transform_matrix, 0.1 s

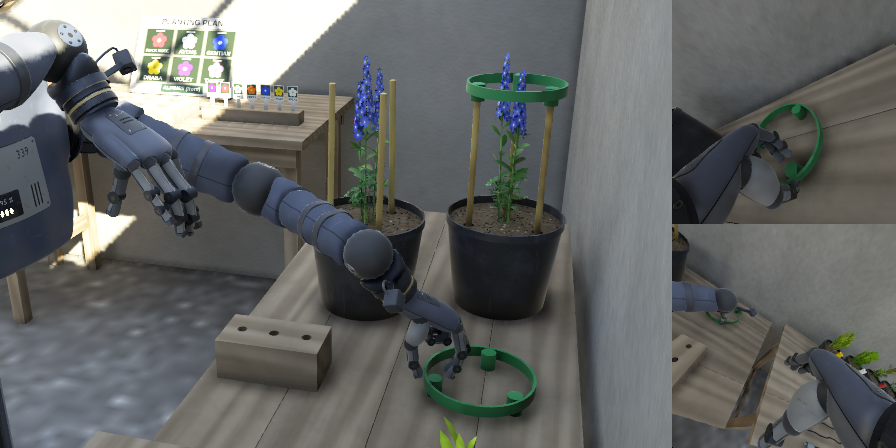R 434 -83 355, 0 0 -100, 100 0 0, 96, tips 15 -12 123, 21 106 124, 4 106 125, -13 107 122, -28 104 102. L 732 189 47, 0 0 -100, -86 -50 0, 34, tips 15 -22 124, 24 -71 126, 6 -71 125, -9 -40 66, -21 -39 60. Base. Camera 981 -790 686, -36 86 -37, 92 39 0
right matrix: 0.000 1.000 -0.001 0.434 1.000 0.000 0.000 -0.083 0.000 -0.001 -1.000 0.355; gripper: 0.096; thumb: 0.015 -0.012 0.123; index: 0.021 0.106 0.124; middle: 0.004 0.106 0.125; ring: -0.013 0.107 0.122; little: -0.028 0.104 0.102
left matrix: 0.504 -0.864 0.001 0.732 -0.864 -0.504 0.004 0.189 -0.003 -0.003 -1.000 0.047; gripper: 0.034; thumb: 0.015 -0.022 0.124; index: 0.024 -0.071 0.126; middle: 0.006 -0.071 0.125; ring: -0.009 -0.040 0.066; little: -0.021 -0.039 0.060
base: 0.000 0.000 0.000

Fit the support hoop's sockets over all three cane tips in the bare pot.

right matrix: 0.001 1.000 -0.001 0.433 1.000 -0.001 0.000 -0.083 0.000 -0.001 -1.000 0.355
left matrix: 0.504 -0.864 0.003 0.732 -0.864 -0.504 0.004 0.189 -0.002 -0.004 -1.000 0.034; gripper: 0.026; thumb: 0.015 -0.026 0.124; index: 0.024 -0.065 0.126; middle: 0.006 -0.066 0.125; ring: -0.010 -0.040 0.066
